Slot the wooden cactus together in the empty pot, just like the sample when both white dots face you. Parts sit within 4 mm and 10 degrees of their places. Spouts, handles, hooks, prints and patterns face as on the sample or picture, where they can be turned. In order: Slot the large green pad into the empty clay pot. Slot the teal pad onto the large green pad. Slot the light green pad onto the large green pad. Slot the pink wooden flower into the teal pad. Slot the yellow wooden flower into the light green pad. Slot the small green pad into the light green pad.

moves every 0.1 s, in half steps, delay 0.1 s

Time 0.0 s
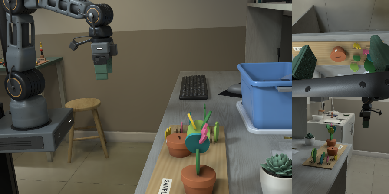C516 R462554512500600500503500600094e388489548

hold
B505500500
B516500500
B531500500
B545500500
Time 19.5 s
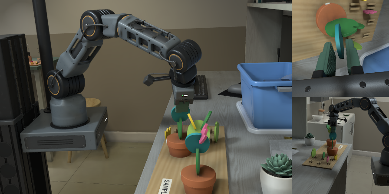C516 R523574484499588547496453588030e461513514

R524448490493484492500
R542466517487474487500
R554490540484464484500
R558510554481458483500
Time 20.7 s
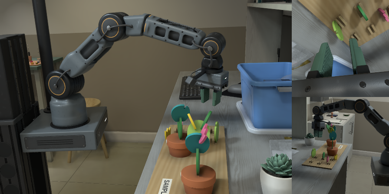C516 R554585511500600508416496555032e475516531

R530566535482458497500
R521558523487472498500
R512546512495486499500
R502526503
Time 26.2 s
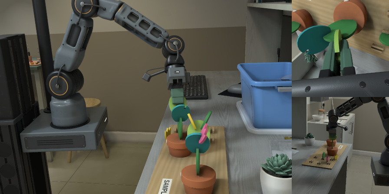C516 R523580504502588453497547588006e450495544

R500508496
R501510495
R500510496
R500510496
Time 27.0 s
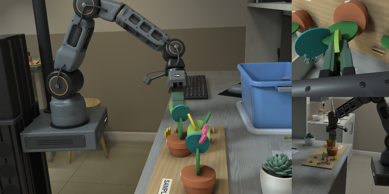C516 R523582503502588452497548588006e451496543

R500502500501500502510
R500500500501500502512
hold
hold
hold
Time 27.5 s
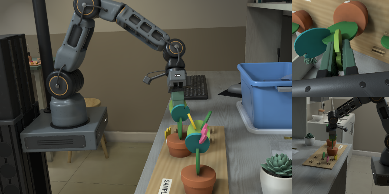C516 R523582503501588453497547588018e451496543

R501496502500500500503
R500476512
R498456524501502497511
R498440536501506495500
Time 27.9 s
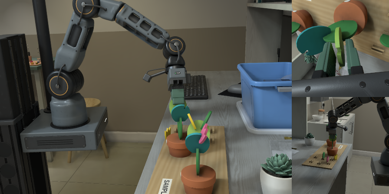C516 R522577505502588453497547588030e449495544

R499438540500514493500
R502452543502530487500
R506472545503542482500
R510494548503548477500
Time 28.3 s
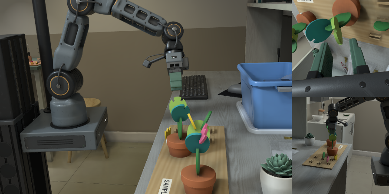C516 R523567514501589454519545587032e445493548

R510512548503548477500
R509526543503548477500
R511534538503550477500
R508538533503550477500
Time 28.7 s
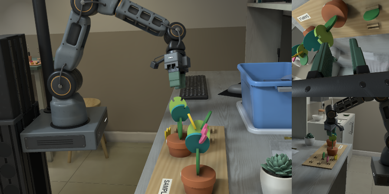C516 R525572523499589455556538574032e448494550

R508540530501550478500
R507542528501550478500
R508546525501550478500
R506548522501550478500
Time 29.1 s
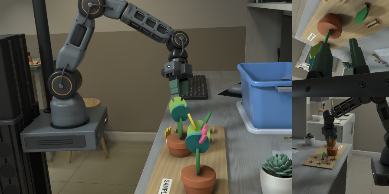C516 R527582530497590457586524544032e454497551

R507546519501550478500
R506548518501550478500
R505550516501548478500
R503550512499548479500
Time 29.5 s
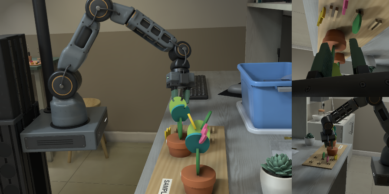C516 R528591533496591459598511514032e460500552

R503548510499546479500
R501546506501534486500
R500542504501522490500
R501526502
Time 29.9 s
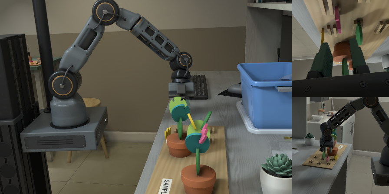C516 R528601535495591460599500488032e465503553

hold
R500500500500500500500
hold
R500504500
R499522498
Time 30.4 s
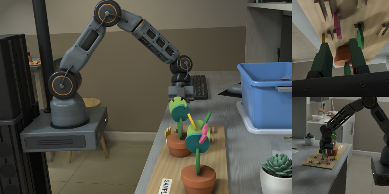C516 R529602535495591460599499487032e466504553

R499542498500500500488
R500548500
R500544500
R500526500
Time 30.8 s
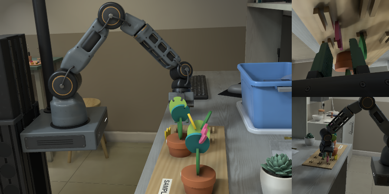C516 R528611535495591460599500487032e470508553

hold
hold
R498500501500500500480
hold
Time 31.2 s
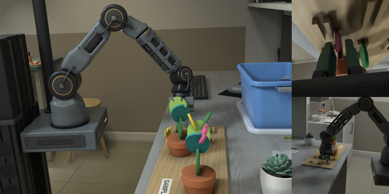C516 R528613535495591460599499487011e471508553

R500500500
hold
R500496500
R500476500
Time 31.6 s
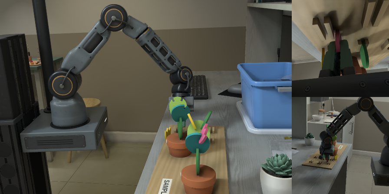C516 R528612535495591460599500487006e471508553

R502454496501500502500
R512434477504496507500
R520426455509492511500
R526424438511490514500
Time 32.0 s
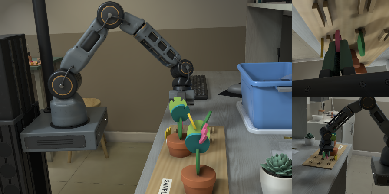C516 R531600530492592463599504490006e466505550

R527426428513488518500
R526430422516488519500
R522434419516486519500
R514436417515486517500
